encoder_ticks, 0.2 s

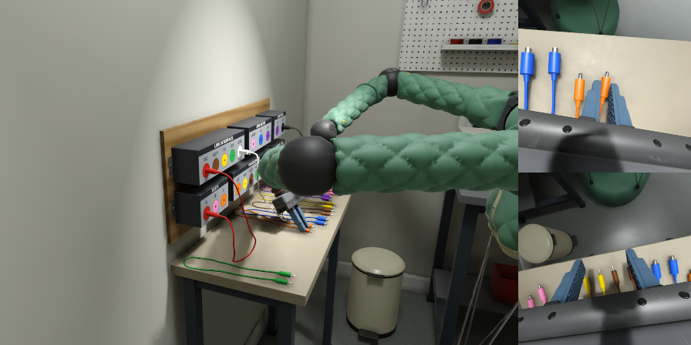R joints 102 43 -112 117 -68 81 -112, 600 -140 872, -37 0 -93, 0 100 0, 60. L joints 90 26 -107 93 -63 94 -128, 683 51 797, -57 11 -81, 19 98 0, 12. Torso joints 587. Base. Camera 424 1116 1321, 34 -89 -30, -93 -36 1
3213,2533,770,3380,1275,2970,771,60,3071,2349,827,3107,1336,3115,596,12,587,0,0,2048

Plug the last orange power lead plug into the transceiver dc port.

3205,2531,767,3382,1259,2961,776,60,3078,2371,841,3128,1342,3104,606,0,587,0,0,2048
